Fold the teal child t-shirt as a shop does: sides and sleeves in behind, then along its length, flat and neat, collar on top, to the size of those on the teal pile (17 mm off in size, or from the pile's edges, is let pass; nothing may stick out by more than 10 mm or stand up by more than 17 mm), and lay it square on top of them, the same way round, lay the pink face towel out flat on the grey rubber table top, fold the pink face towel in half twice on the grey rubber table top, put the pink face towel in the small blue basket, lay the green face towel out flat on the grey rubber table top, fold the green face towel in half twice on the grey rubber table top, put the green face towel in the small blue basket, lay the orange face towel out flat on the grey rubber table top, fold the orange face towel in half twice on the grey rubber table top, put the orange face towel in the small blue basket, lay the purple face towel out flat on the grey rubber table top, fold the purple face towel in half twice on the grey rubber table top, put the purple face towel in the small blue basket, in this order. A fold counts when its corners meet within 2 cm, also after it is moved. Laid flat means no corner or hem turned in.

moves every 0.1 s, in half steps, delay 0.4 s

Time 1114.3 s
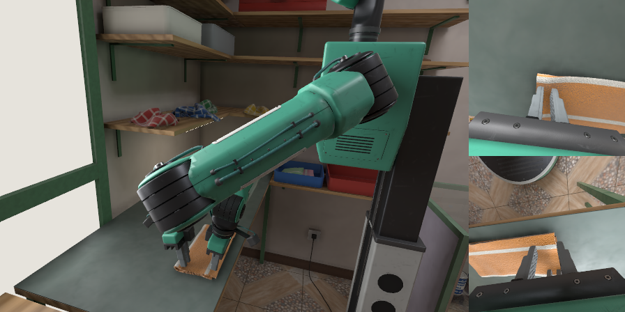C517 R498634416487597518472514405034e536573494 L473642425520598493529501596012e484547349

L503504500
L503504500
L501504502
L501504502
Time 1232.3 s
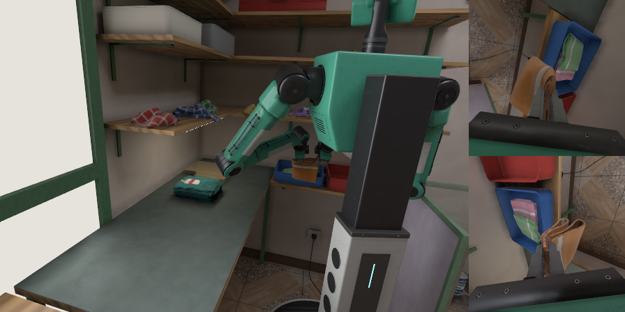C517 R619598580495575566489565425009e697597505 L598599584525575561511435575010e504583509

R520496578514508499500 L521498585515508496500
R519502579513506497500 L518502588513508497500
R516502579513506497500 L515504585513508497500
R511504563510506497500 L512504567510506497500
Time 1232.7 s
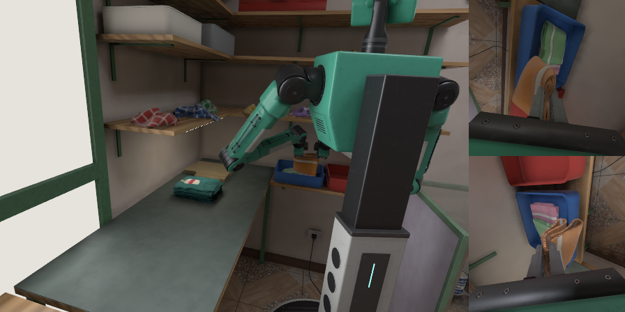C517 R624596598501567574485573434009e698595513 L603597603531567567515427566010e508581519

R506502541507504499500 L506504543509502498500
R504500518504502499500 L504500518
hold
L500498497
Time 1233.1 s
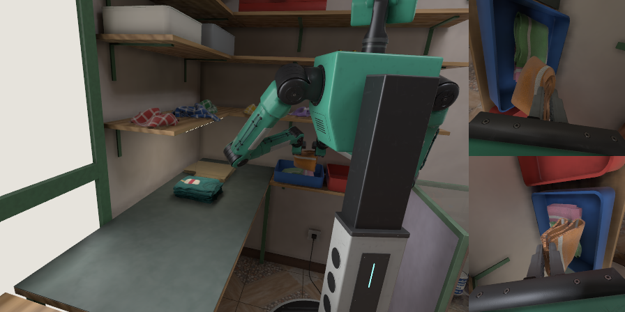C517 R628597616506560580483579442009e697593520 L607598622537560571517421558010e512579528

hold
hold
L500498500
hold
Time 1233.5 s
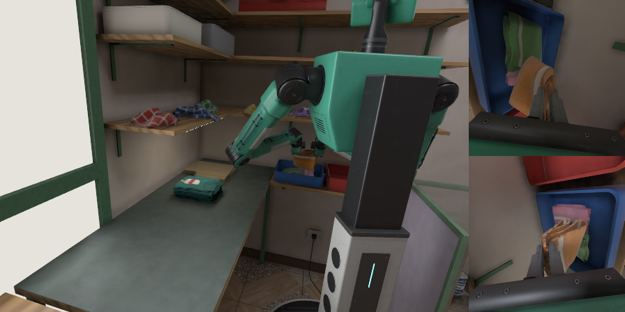C517 R628597620507558581483581443009e696592522 L608598626537558572517419556010e514578530

R502498499
R507500515503500500500 L505502514
R514504537504500499500 L514506537504502499500
R522510561504502499500 L522510561506502498500
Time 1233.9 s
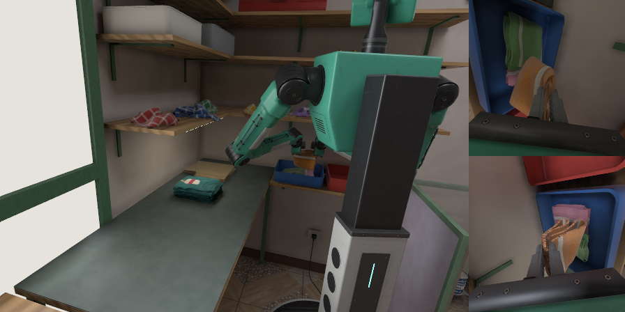C517 R628598620507558581483581443009e697592522 L608598627537558572517419556010e514579530

R529514579506502498500 L527514578506500498500
R530516583506500498500 L527512583
R530516581 L525512582504500499500
R527514578503500500500 L525512577
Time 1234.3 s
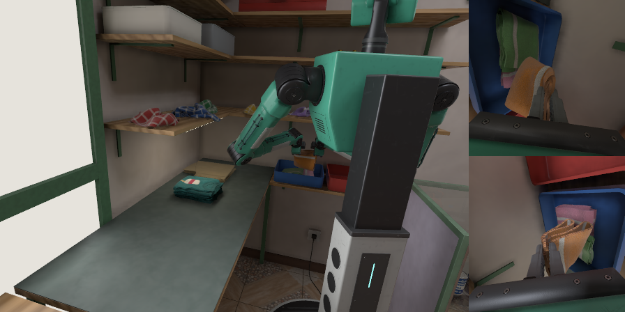C517 R630598624508557582484582444009e697591524 L609599631538557573517418555010e516578533

R525514574501500502500 L522512574501500502500
R522518567495500504500 L519514566495500504500
R517524555490500503500 L516520553490500503500
R511530530484500505500 L508526529484500505500
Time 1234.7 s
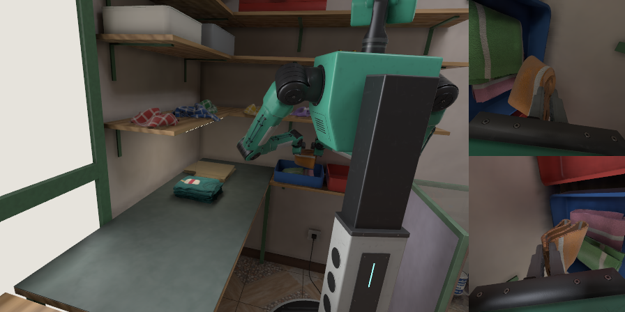C517 R635602642509555583484583447009e697587532 L615602649539555574516417553010e527575543

R502536503479500506500 L501532504478500507500
R496538485478500507500 L495536484478498507500
R493540475478500507500 L491536472478500507500
R490542465479500506500 L489540463478500507500
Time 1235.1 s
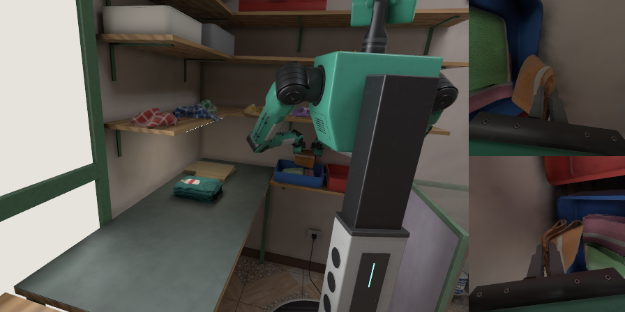C517 R640608658508559580483580442009e695582540 L620607665538559571517420557010e538568553

R488542459479500506500e498502497 L488538461479500506500
R488540459479500506500 L488538459482500506500
R491538462482500506500 L488536459482500506500
R491532466485502504500 L489528466484500505500
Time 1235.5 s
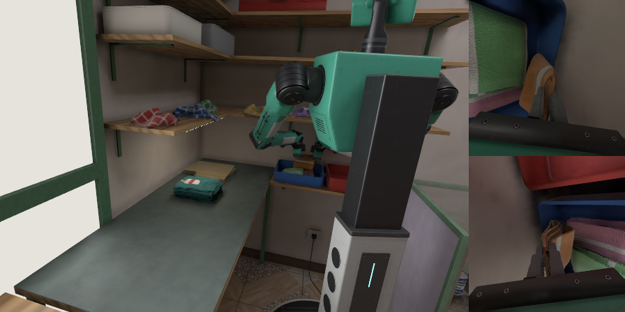C517 R640616656504571571479570431009e693581542 L619615663535571562521430568010e541565556

R493522475487502503500 L492518476488500504500
R497510487 L496508485492500503500
hold
R500500497
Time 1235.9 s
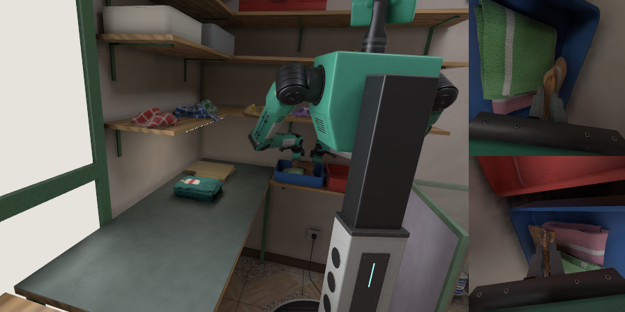C517 R637626647501581559476557421009e693583540 L616624653531581550523443579010e540566555

hold
hold
L499498498
R500496497
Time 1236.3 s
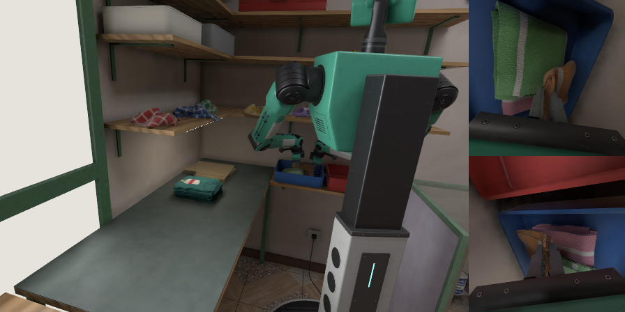C517 R636629645500583555475554419009e692584539 L616626651530584546525447581010e540566555

L498496497
R500496497498500501500 L498496497
hold
L499498498
hold
R500500497 L498500497497500500500
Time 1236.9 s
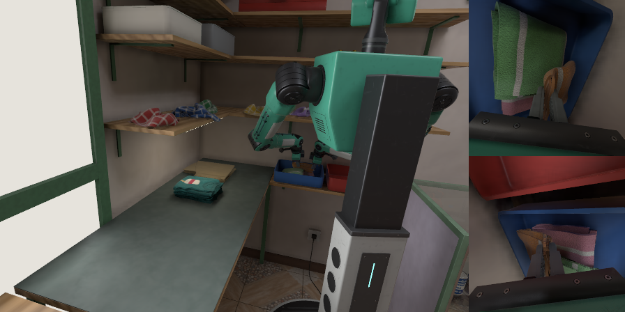C517 R636629644500583555475554419009e692584539 L616626651530583546524447581010e540566555

R498506491496500501500 L497504490494500502500
R498512484491498502500 L495508484491498502500
R497516480487498503500 L494512479488498504500
R494520476485500504500 L493516475485500504500
R493522475485500504500 L493516475484500505500
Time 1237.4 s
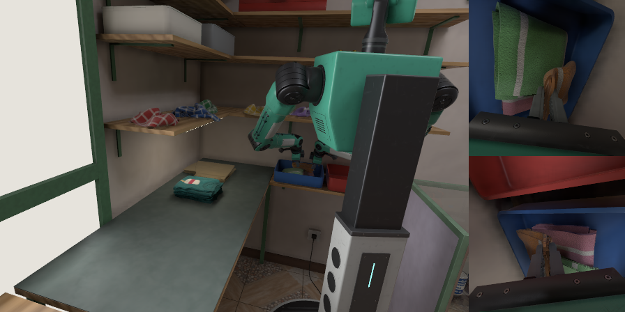C517 R636629644500584555475553419009e692584539 L615626651530584545524448582010e540566555

R494520476485500504500 L492514476486500505500
R496516482487500503500 L494510482488500504500
R497510487491500502500 L496506488
L498502494
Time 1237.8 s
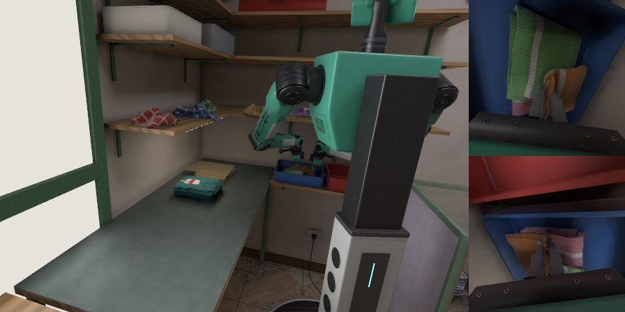C517 R635633640497588547475545414009e691584538 L614630647528588537525456586010e540567555

L499500496498500501500
hold
hold
hold
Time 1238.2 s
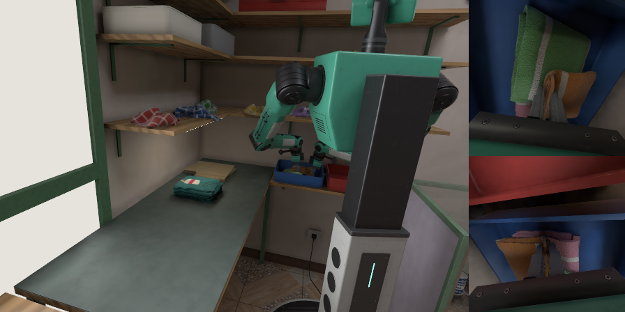C517 R634636637495592540474538411009e690584538 L613632644526591531526462589010e541566555

R501500494500500500507 L498498494498500501510
R498500491497502500524 L497500490498500501523
R496500485493502501500 L495500484494500502500
R494496482490500503510 L495498481490500503507
R494492479490500503500 L495492481490500503500
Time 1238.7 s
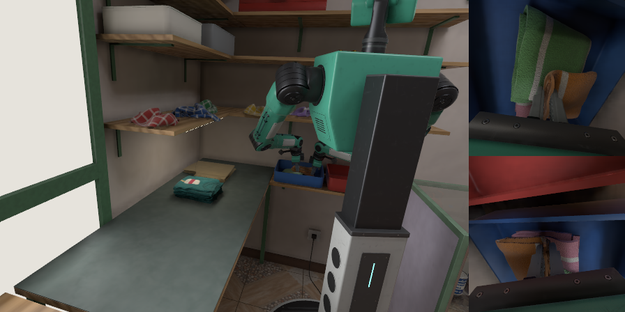C517 R634636637495592540474538411009e690584538 L613632644526591531526462589010e541566555

R495486481492500503500 L495484481492500503500
R495474484 L495472484
R496460488497500500500 L496460488497500500500
R498450491502500499500 L497452492502500499500
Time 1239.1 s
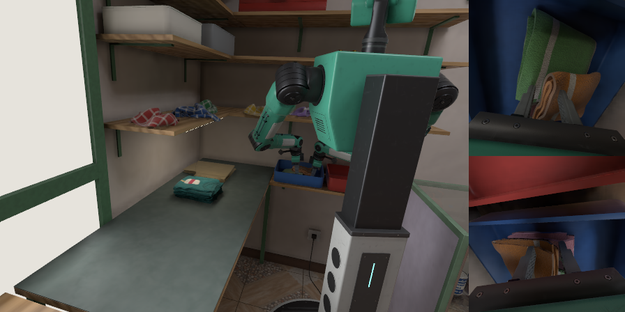C517 R634637635495593537473535410040e690585538 L613633642525593528527466590040e540566555

R499444496509500498500 L499450496509500498503
R501448494518500494500 L498456497516500495500
R501452494524500492500 L493464498524500492500
R501456492528500491500 L488472497528500491500
